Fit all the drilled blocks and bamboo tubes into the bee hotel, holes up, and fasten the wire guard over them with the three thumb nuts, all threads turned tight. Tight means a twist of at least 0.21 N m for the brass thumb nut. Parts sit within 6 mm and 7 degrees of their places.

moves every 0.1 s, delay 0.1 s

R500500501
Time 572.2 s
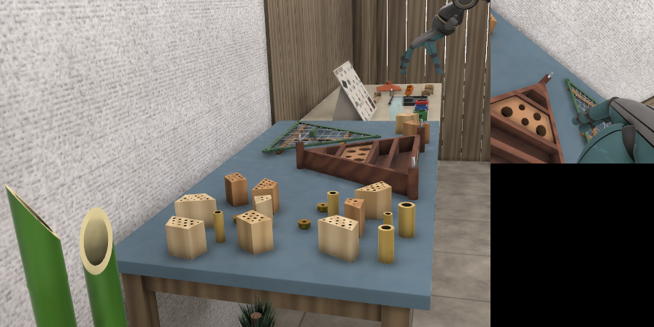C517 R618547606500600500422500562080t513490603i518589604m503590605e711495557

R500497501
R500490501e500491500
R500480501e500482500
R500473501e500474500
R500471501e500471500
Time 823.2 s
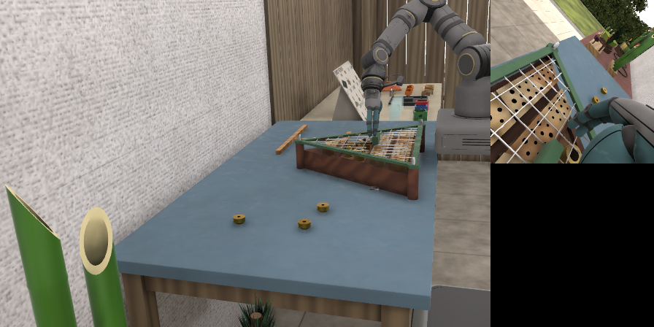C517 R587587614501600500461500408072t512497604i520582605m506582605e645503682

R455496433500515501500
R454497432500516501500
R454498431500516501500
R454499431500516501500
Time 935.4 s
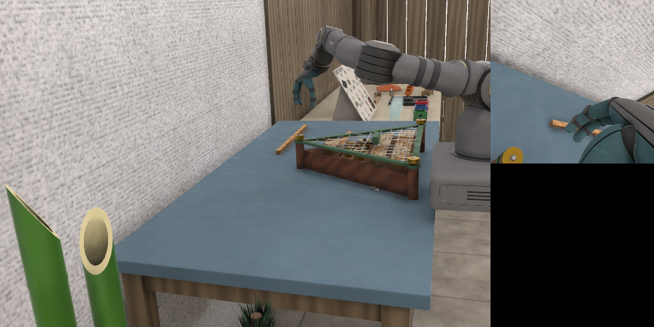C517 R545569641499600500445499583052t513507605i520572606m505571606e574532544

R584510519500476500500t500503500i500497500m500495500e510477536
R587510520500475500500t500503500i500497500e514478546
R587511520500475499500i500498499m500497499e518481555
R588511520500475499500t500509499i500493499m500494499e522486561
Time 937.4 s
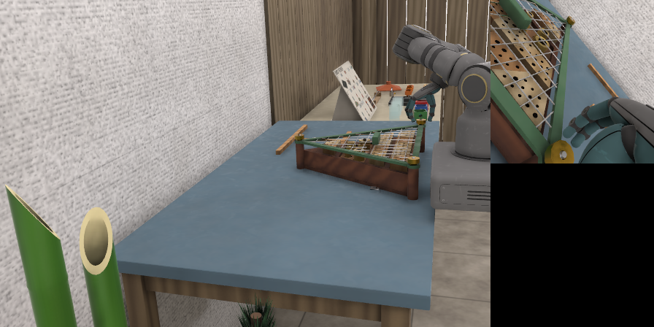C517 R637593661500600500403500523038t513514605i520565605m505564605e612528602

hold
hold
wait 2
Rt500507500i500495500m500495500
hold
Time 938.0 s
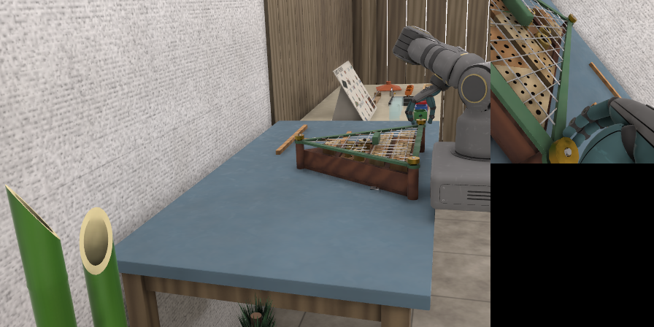C517 R637594661500600500403500523038t513514605i520565605m505564605e612529603

hold
Rt500506499i500495500m500495500
Rt500505499m500495500
Rt500502500i500498500
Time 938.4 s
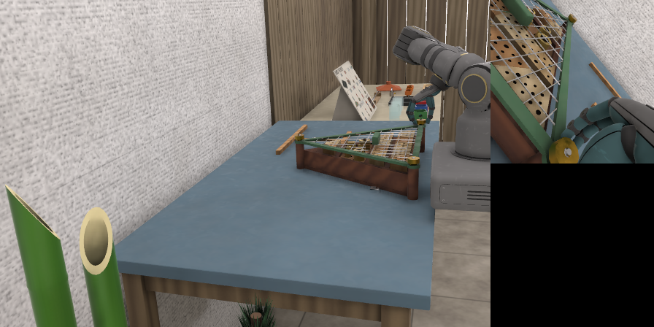C517 R637594661500600500403500523025t513521605i520559605m505559605e612529603

Rt501511497i499495499m500496498
Rt502522492i499490497m500491496
Rt503532486i498485495m500486493
Rt503530487
R499499500500504500500t503530487i498484495m499485494
R499499500500513500500
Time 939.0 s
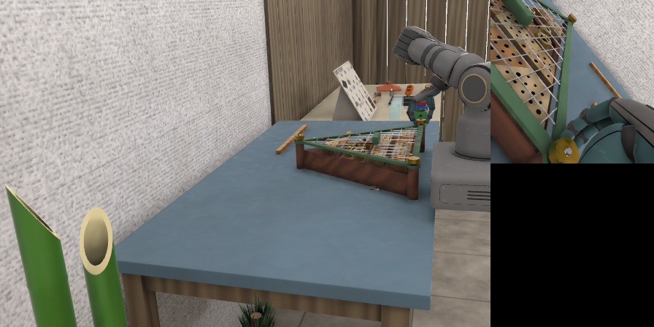C517 R637594661500600500403500523021t513524604i520558605m506557605e612529603

R499499500500521500500
R499499499500526499500
R499499499500529500500m501488495e480493486
R499499500500529500500
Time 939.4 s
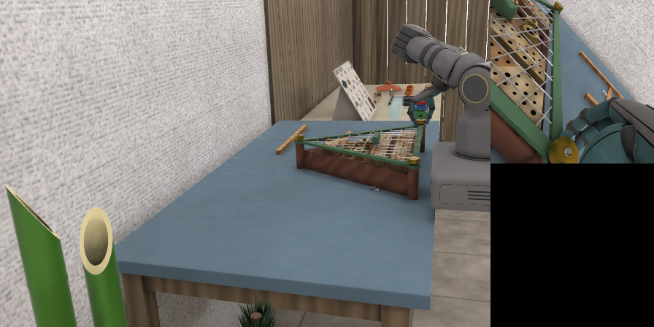C517 R637594661500600500408500539019t511524604i521557605m504555604e609527601

R499499500500530500500
R499499500500530500500t509530487
R499499500500530499500
R499499500500530499500t512529487
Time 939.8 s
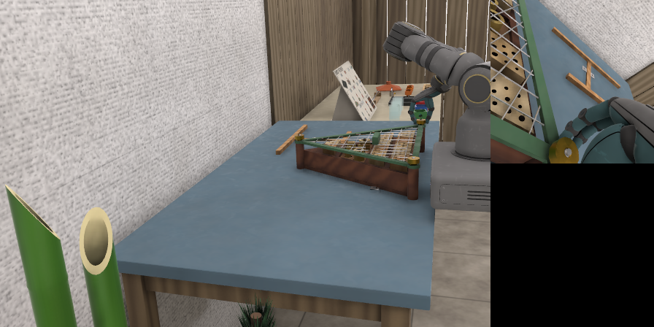C517 R637594661500600500424500565018t507525603i521556605m506556604e603525596

R499499500500530499500
R500499500500530500500t516530487m498486495e479499481
R500499500500527500500
R500499500500522500500t519529487m498486494
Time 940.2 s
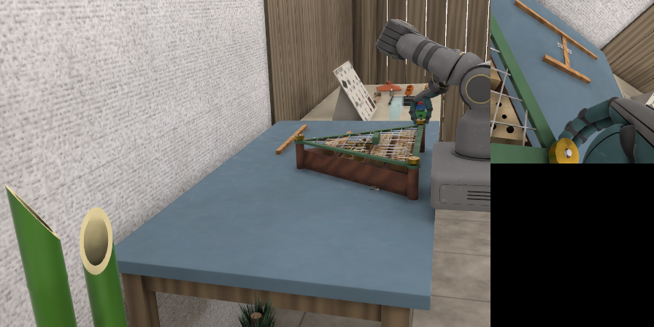C517 R637594661500600500448500585017t503525603i521555605m507556605e598524591

R498499499500516500500t520528487i496485495
R495499498500512500500i496483494m500493496
R495499498500510500500
R494499498500509500500
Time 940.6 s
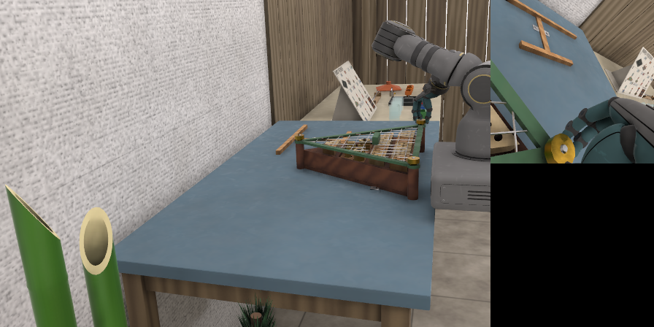C517 R638595662500600500467500594012t506528603i521556605m505551603e594524588

R494499498500512500500
R494499498499518500500t519526487m499493497
R494499498499521500500
R493499498499519500500t509524489i499486496
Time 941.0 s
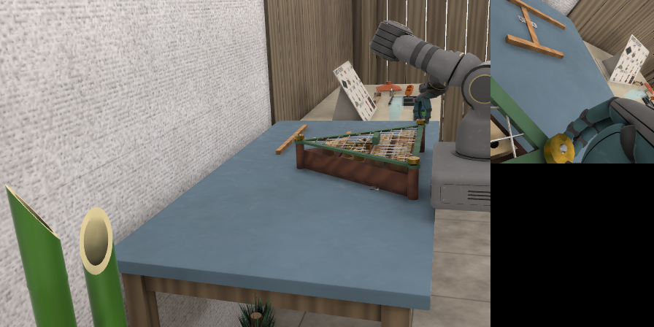C517 R639595662500600500479500598012t506529602i519557605m505550603e592524585

R491498499500514500500t508525488i499482495m500494498e488504487
R490498500500511500500
R491499499500509500500
R491499499500509500500t511519491i499481494m500494498
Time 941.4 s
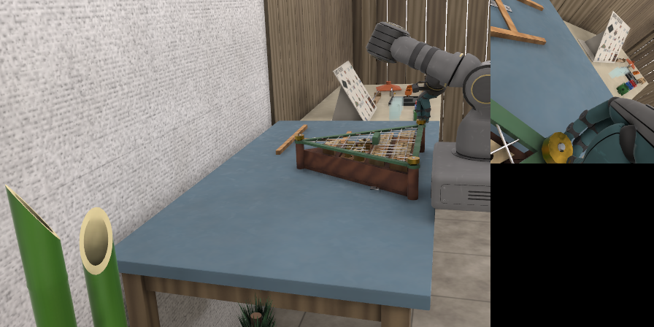C517 R639594662500600500499500600000t504538599i519555605m505545601e589525582

R491499499499511500500
R491500499499517500500
R491500499499522500500
R491500499500526500500t512520491i495481493m499491496
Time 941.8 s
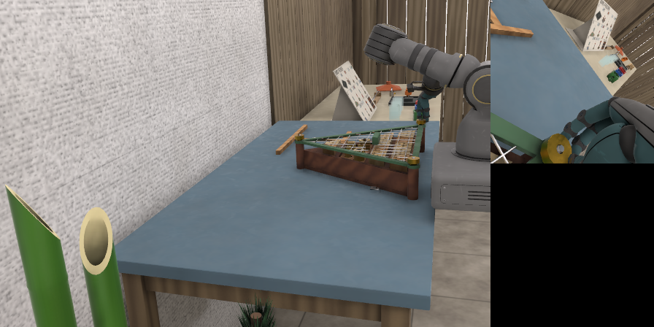C517 R639594662500600500512500599000t504539599i522554606m505545602e587525580

R491500499500527500500e486513486
R492500499500528500500e486520489
R493500499499528500500i498481493m500488494e486526491
R493501499499524500500e484541492
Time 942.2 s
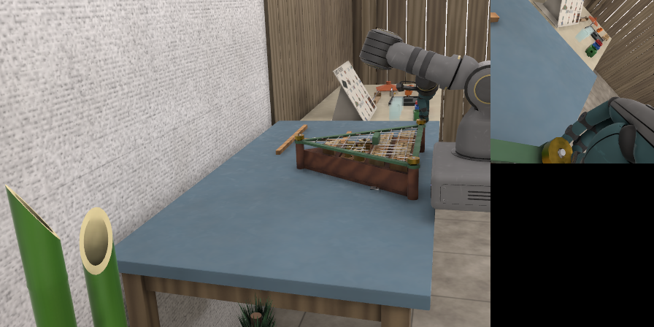C517 R639594662500600501540499592000t502544598i519552606m504547604e583529576

Re488537495
Rt513516492i496482493m500486493
Rm500485492
hold
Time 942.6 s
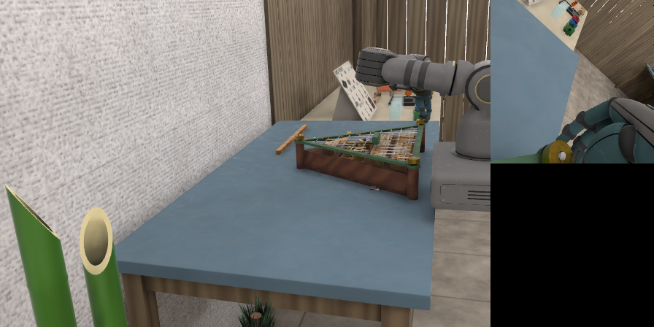C517 R638594662500600501559499581000t502546598i522550606m503548605e579539575

hold
R493501498t513515492i494483493m498484492
Ri494483493
R495500498t511510495i495485494m497486493
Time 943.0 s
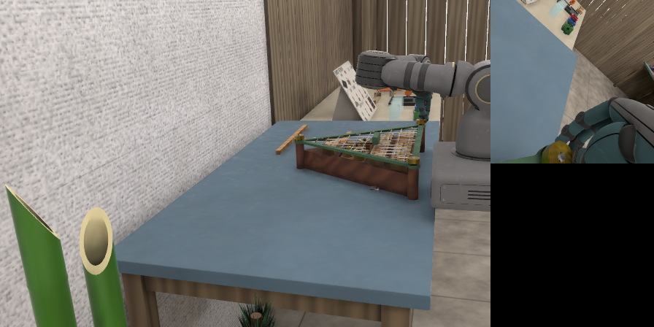C517 R638594662500600501559499581000t503549597i522549606m507548605e579540575

R500500499t510500502i499490497m499491496
R504500501t508487507i501496499m500497499
R507499503t508482508i501498499m500499499
R507497504t508483507
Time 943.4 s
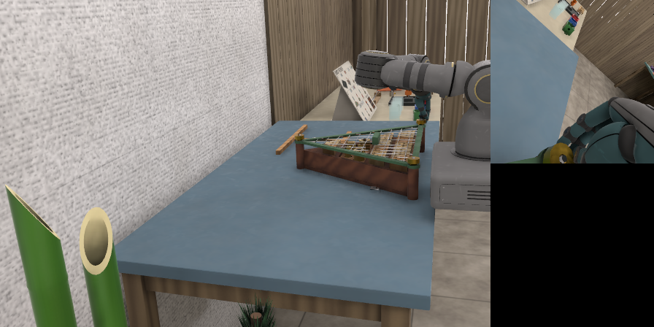C517 R638594662500600501559500581000t502549597i520549606m506549606e580540576

R504493503t507482507
R501489501t510482506m500498499
R499484500t511483505
R497484499t512484504
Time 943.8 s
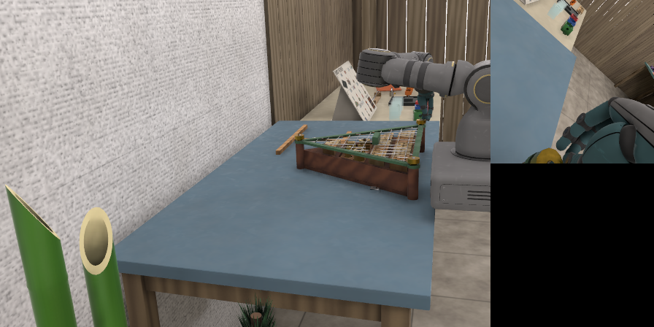C517 R641592664500600500559500581000t507537602i520547605m505549606e581539577

Rt511489503
Rt499502500
Rt495507499
hold
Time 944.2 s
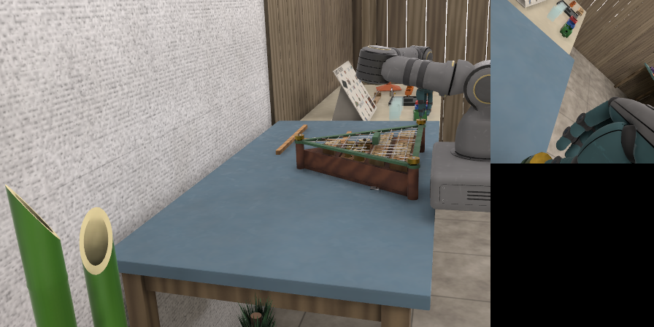C517 R640588663500600500558500581012t518523606i520547605m505548605e581537577

Rt497505499
hold
R497501498500501500500t500496499i500506500m500505500e498505498
R492503494t500490499i500511500m500511500e493531495
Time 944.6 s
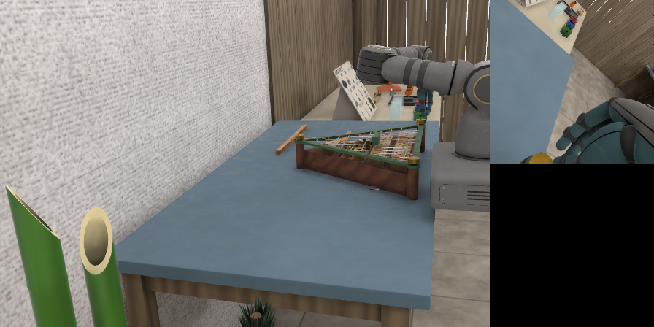C517 R640588663500600500558500581004t513531605i520548605m505548605e581537577

R488503492501500500500t500484500i500516501m500516500e490549492
Rt500487500i500513500e492546492
hold
Ri500503500
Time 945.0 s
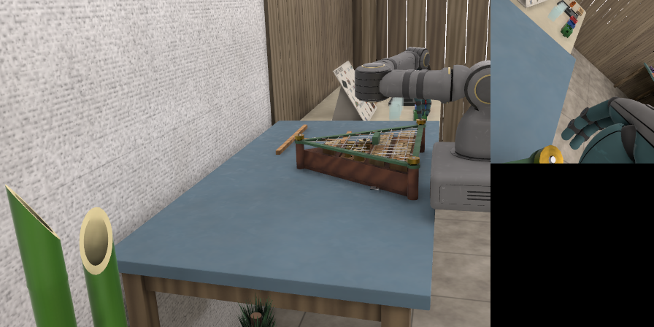C517 R637589661500600501559499581034t513516605i520563605m505563605e579547575

hold
hold
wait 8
Rt500506500i500495500m500495500
hold
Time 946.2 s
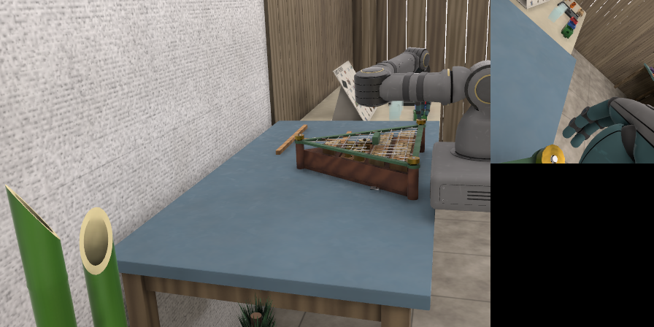C517 R637589661500600501558499581037t513514604i520565606m505564605e579550575

Ri500494500m500495500
Rt500505500i500494500m500495500
Rt500504500i500494500m500495500
Rt500504500i500494500m500495500
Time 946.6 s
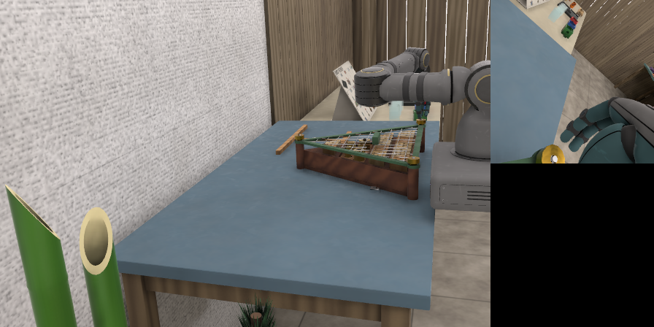C517 R637589661500600501558499581024t513521605i520557606m505558605e579550575

Rt500504500i500494500m500495500
Rt500504500i500494500m500495500
Rt500504500i500494500m500495500
Rt500505500i500494500m500495500
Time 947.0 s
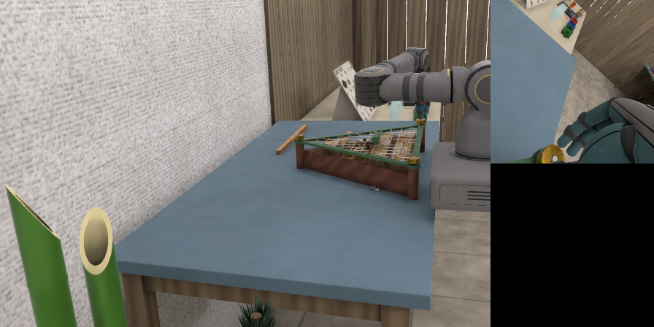C517 R637589661500600501558499581013t513526605i520550606m505552605e579550575

Rt500505500i500493500m500495500
Rt500505500i500494500m500494500
Rt500505500i500495499m500494500
Rt500505500
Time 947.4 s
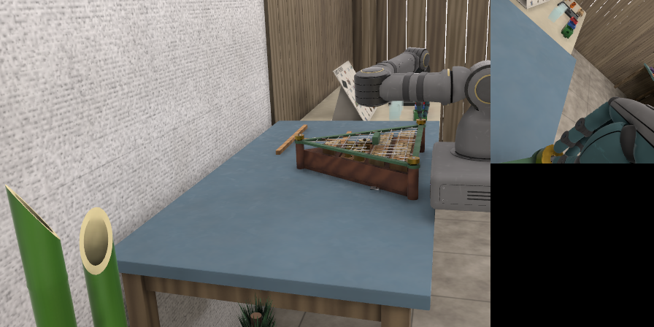C517 R637589661500600501558499581000t513532605i520543606m505545606e579550575

Rt500505500
Rt500505498i499498499m500497498
Rt501515494i497493497m499492496
Rt502518492i497491496m499491495
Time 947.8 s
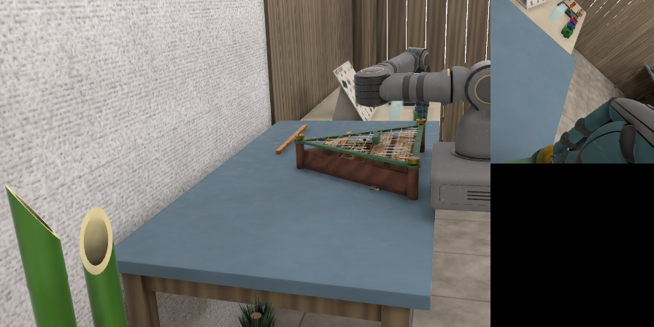C517 R637589661500600501558499581000t513535605i520542605m505542605e579550575

Rt501509497i499495498m500495498
Rt500502500i500498500m500499500
hold
Rt500502499m499500500
Rt500502499i500499500
hold
Rt500503498i499498499
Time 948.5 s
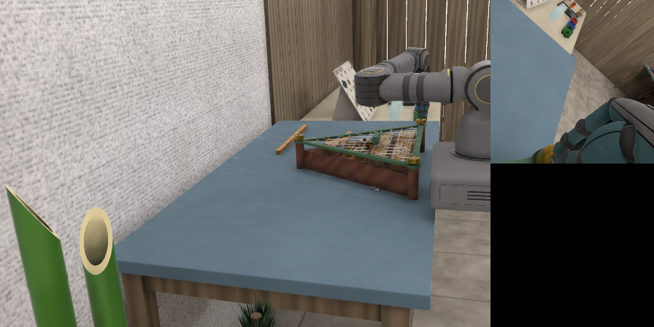C517 R637589661500600501558499581000t513535604i521542606m504541605e579550575

R499500500500495500500t500501499i499500499m500501499
R499500500500487500500t500492501i501509502m501510501
R500500500499475500500t500483501i502520501m501519501e504488507
R500500500499462500500t501481501i501521501m501521501
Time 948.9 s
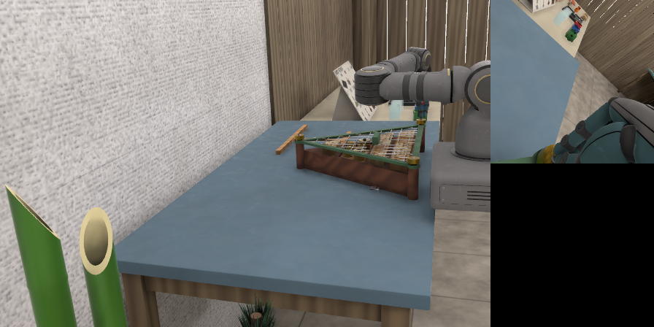C517 R637589661500600501553500585000t512532604i520543606m505546605e579549575

R500500500500452500500t500485500i500517499e512482520
R500499500500446501500i499510498m500508499
R500498501501443500500
R500499501501442500500e529485537
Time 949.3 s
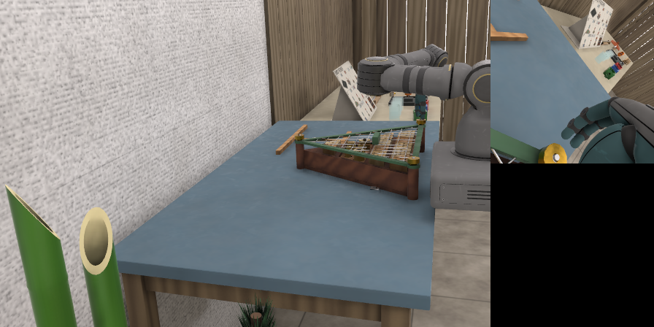C517 R637589661499600499500501600037t513515605i520564605m505564605e583542582

R500499501501442500500i500501500
R500499501501442500500e536495538
R500498500501447501500
R500499500501455501500
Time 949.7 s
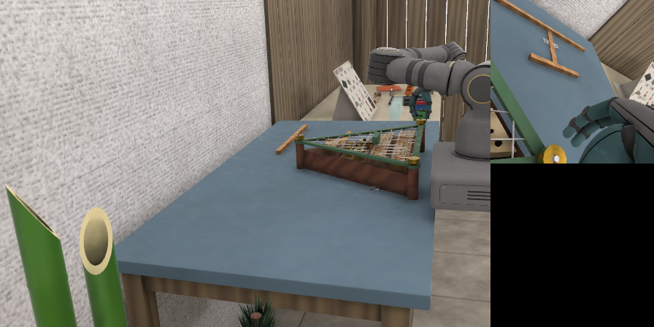C517 R637589661500600499449501586038t513514605i520565605m505565605e590540590

R500499499501467501500
hold
R500501500500491500500
R500505500
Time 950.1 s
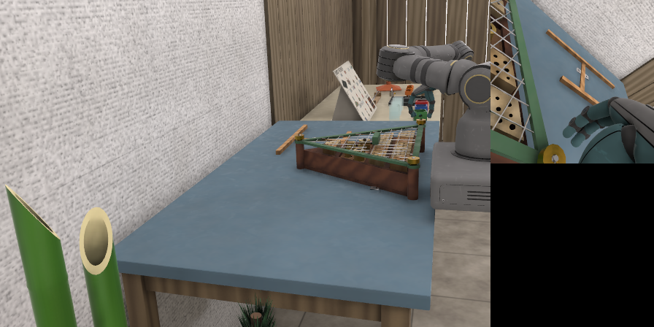C517 R637589661499600500423500563038t513514605i520565605m505565605e598539598

R500509500
R500512500e498508500
R499512500
R499511500
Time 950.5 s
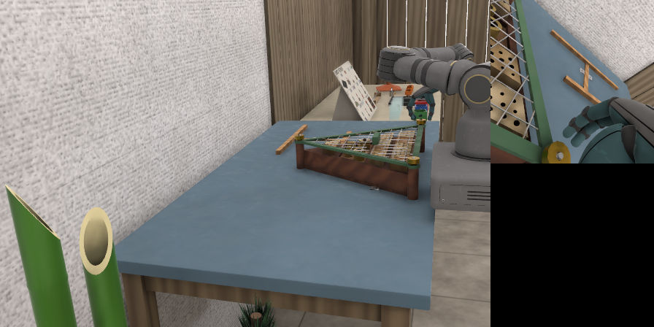C517 R637592661500600500422500562038t513514605i520565605m505565605e599540598

R499509500
hold
R500502500
hold
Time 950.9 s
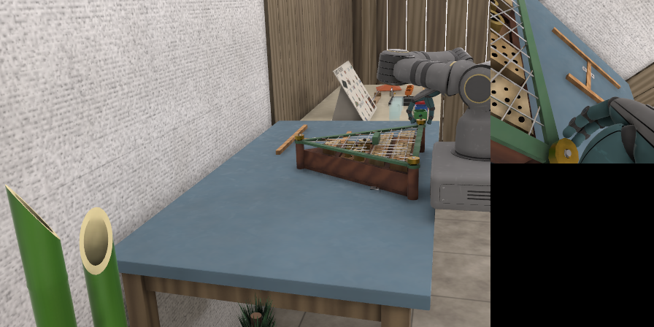C517 R637594661500600500422500562038t513514605i520565605m505565605e599542598

hold
Rt500506500i500495500m500495500
hold
Rt500506500i500495500
Rt500505499i500495500m500495500
Rt500505499i500495500m500495500
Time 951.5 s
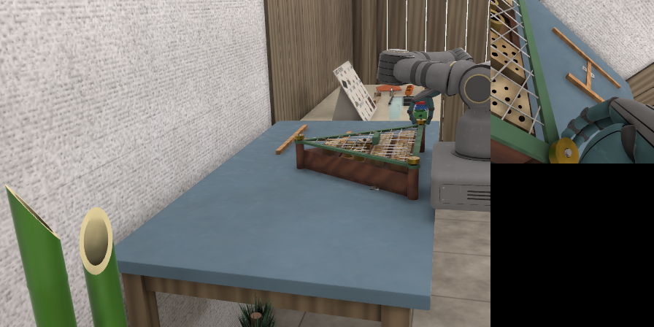C517 R637594661500600500422500562029t513519605i520560605m505560605e599542598

Rt500500499i500495500
Ri500499500m500501500
Rt501513497i499494498m500495498
Rt503526491i498489496m499489495
Rt504534486i498484494m499484493
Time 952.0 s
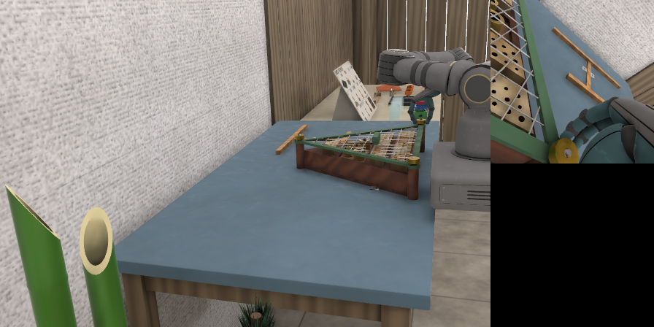C517 R637594661500600500422500562023t512521604i520557605m505557605e599542598

R499499500500506500500
R499499500500516500500i498484495
R499499500500526500500
R499499500500532500500t507532486e478499481
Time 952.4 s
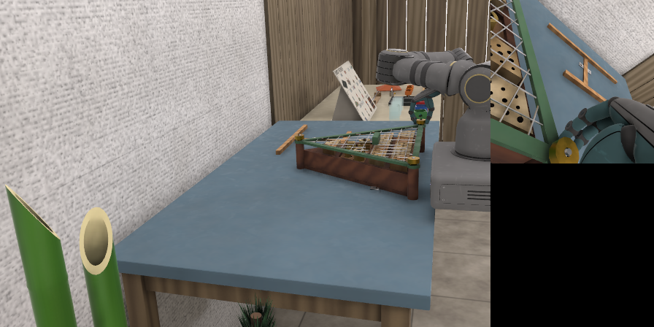C517 R637594661500600500427500568020t510523604i521556605m505556604e598542598

R500499500500534500500
R500499500500533500500
R500499500500529500500t513532486m499484493
R501499501500522499500
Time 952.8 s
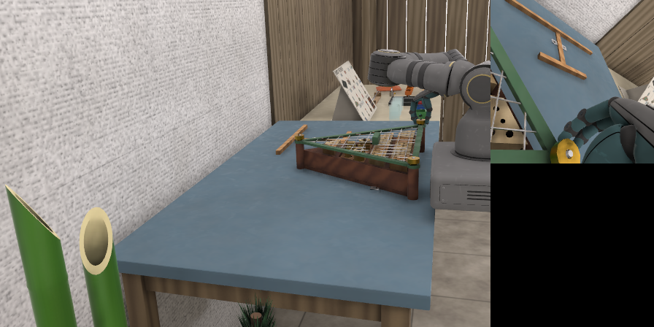C517 R636594661499600500454500589019t506523603i521553605m505557605e591541592

R502500501500515499500e491503490
R502499501500511499500t513532485
R502499501500509500500
R502499502500509500500
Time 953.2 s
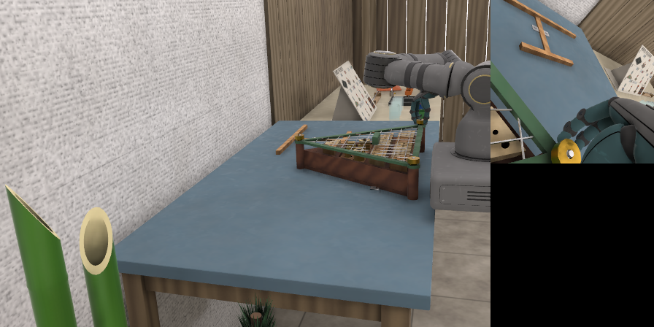C517 R636594661500600500469500595018t508524603i522553605m503556605e588541588

R502499502500507500500i495486495
hold
Rt514531485i495486494
R500500501500500500500
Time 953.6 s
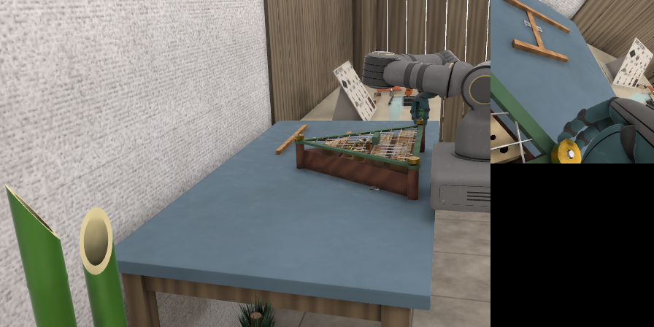C517 R636594661499600500475500597018t508524603i522553605m503556605e587542586

hold
Rt515532485i496485494
R501500501
hold
Rt512525491i497489496m501487495
R501499501t504509498i498496499m501495499
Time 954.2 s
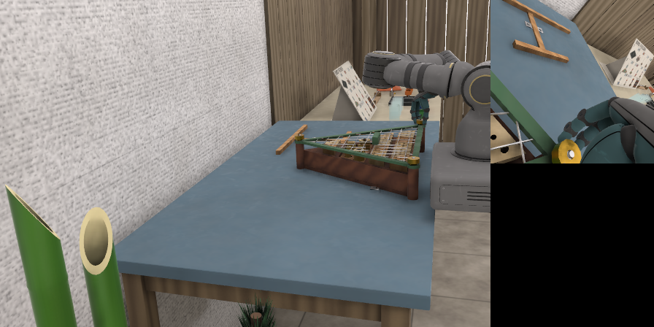C517 R636594661499600500474500596019t509523604i522553605m503557605e587541586

Rt499500500i500501500m500501500
R501498501t500499500
R501497500t500499500i500502500m499502500
R501490500t501499500i499502500m500502500
R500482500t500498500i499502500m500503500
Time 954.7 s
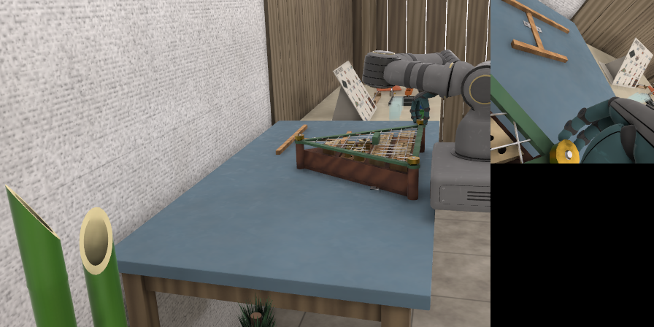C517 R636594661499600500475500597024t508521604i522557605m503559605e587541586

R500468500t502491500i499508500m501508500e501488498
R499456500t503487500i499515500m501513500e502485498
R499447500t503483500i499518500m502517500e503482498
R500444500t502484500i499517500m501517500e504480498
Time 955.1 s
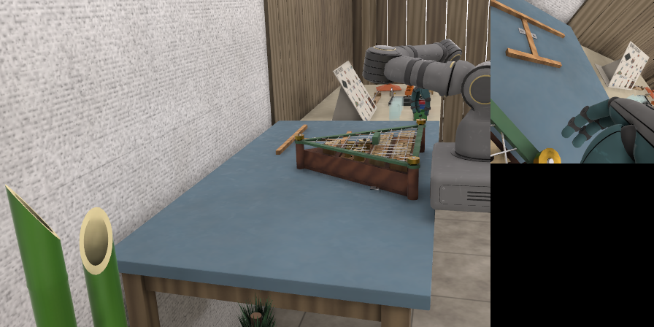C517 R637584661499600500475500597043t510512604i521567605m504568605e587538586

R500451500t502489500i499510500m501510500e505482499
R500462500t501494500m501504500
R500476500
hold
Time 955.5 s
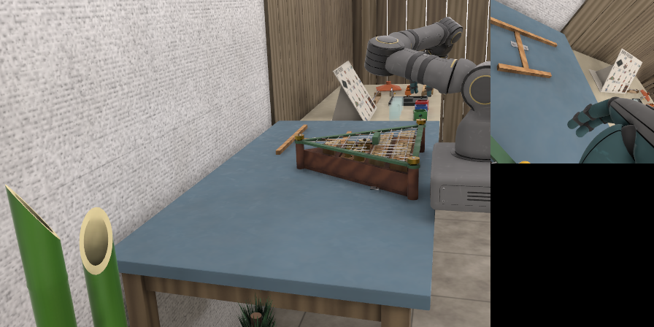C517 R637570661499600500475500597069t512498604i520580605m505581605e588533585

hold
hold
hold
hold
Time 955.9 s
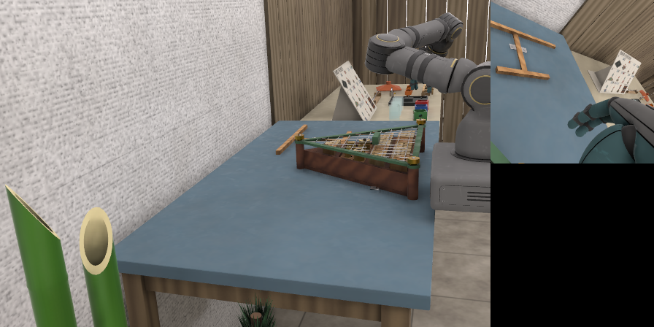C517 R637568661499600500475500597070t512498604i520580605m505581605e588531585

hold
hold
hold
hold
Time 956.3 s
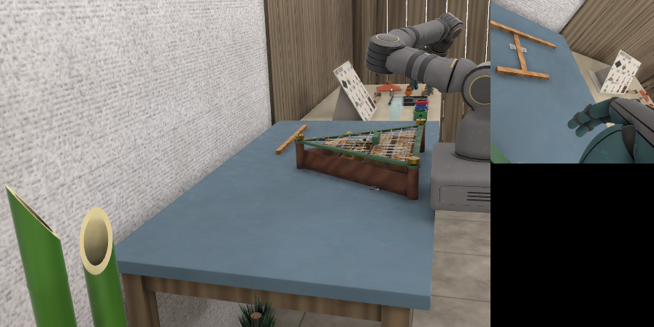C517 R637568661499600500475500597070t512498604i520580605m505581605e588531585

hold
hold
hold
hold
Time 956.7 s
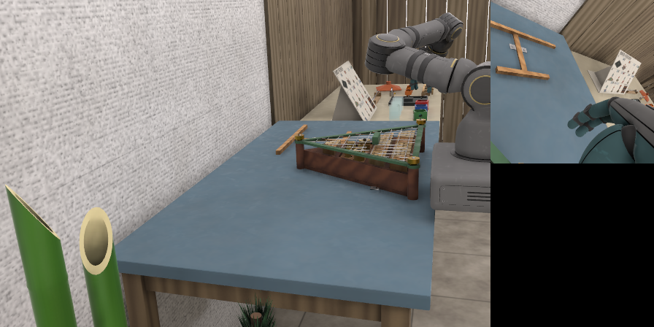C517 R637568661499600500475500597070t512498604i520580605m505581605e588531585

done
